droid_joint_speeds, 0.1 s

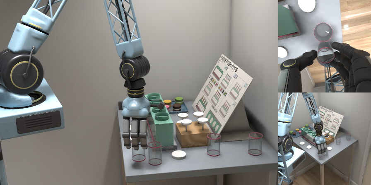R joints -12 31 -25 142 48 15 64, 442 -78 95, -2 -2 -100, -51 -86 3, 44, tips 0 -32 175, 30 28 177, 0 36 178, -30 28 177. Torso joints 620. Base. Camera -35 -1367 761, 34 88 -33, 93 -37 -4

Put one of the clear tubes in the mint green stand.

[-0.48, -0.36, -0.37, -0.10, -1.18, 0.46, 0.73, 0.81, 0.000, -0.009, 0.007, 0.000, 0.000, 0.000, 0.000, 0.010, 0.010, 0.000, 0.000, 0.000, 0.005, 0.000, 0.000, 0.00]
